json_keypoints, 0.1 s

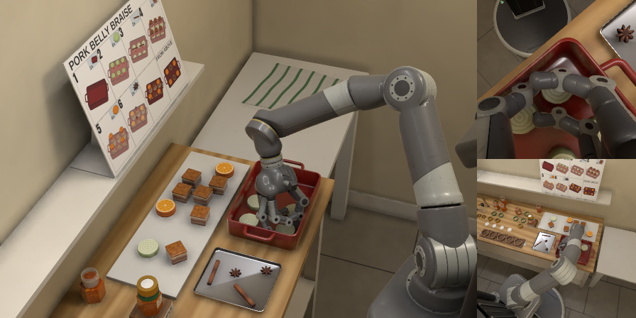R 507 -18 34, -39 17 -90, 42 91 0, 53, tips 0 -37 177, 30 -21 141, 0 40 180, -30 -21 141. Base. Camera -219 1076 1376, 48 -59 -65, -78 -62 -1
{"arm": {"points": [553.4, -38.8, 142.0, 491.3, -51.2, 33.7, 521.9, 15.5, 33.3], "thumb": [0.0, -37.2, 176.9], "index": [30.3, -21.1, 141.1], "middle": [0.0, 39.5, 180.4], "ring": [-30.3, -21.1, 141.1]}, "base": [0.0, 0.0, 0.000]}

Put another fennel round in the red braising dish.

{"arm": {"points": [553.4, -39.0, 142.2, 487.7, -58.8, 33.9, 525.7, 23.0, 33.5], "thumb": [0.0, -47.6, 176.4], "middle": [0.0, 47.3, 180.5]}, "base": [0.1, 0.0, 0.000]}
